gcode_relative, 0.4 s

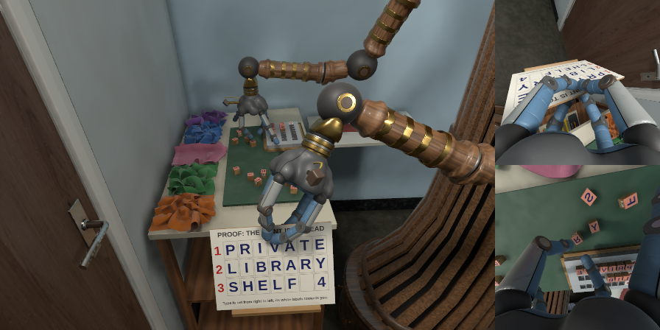R 661 -347 857, -1 0 -100, -77 -64 1, 28, tips 0 -24 179, 146 0 157, 0 24 179, -143 0 160. L 588 402 1028, 48 44 -76, 58 49 65, 4, tips 0 12 175, 11 0 175, 0 -12 176, -11 -1 176. Base. Camera 575 835 1484, 9 -83 -55, -100 -6 -8

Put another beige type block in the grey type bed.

T1 G91 G1 X7.5 Y5.2 Z-6.6 A0.1 B-0.2 C-8.6 S27.6
T2 G91 G1 X0.0 Y0.0 Z0.0 A0.0 B0.0 C0.0 S0.0
